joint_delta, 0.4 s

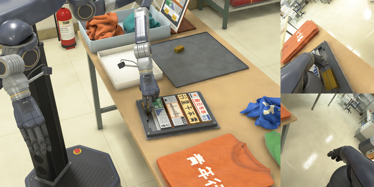R joints 106 69 -53 128 66 -104 37, 302 -440 266, 0 0 -100, 82 -57 0, 96, tips 15 -12 123, 21 106 124, 4 106 125, -13 107 122, -28 104 102. L joints 44 88 -123 106 62 -24 23, 428 85 39, 0 0 -100, -58 82 0, 46, tips 15 -16 124, 24 -76 125, 7 -77 125, -10 -42 56, -22 -42 51. Torso joints 554. Base. Camera 962 -1084 1063, -35 72 -60, 91 41 -4

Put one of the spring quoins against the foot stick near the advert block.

R500499499500499500500500r500500500 L500500500500499500501501t500501500i500498500m500498500r500500501l501500501 B500500500
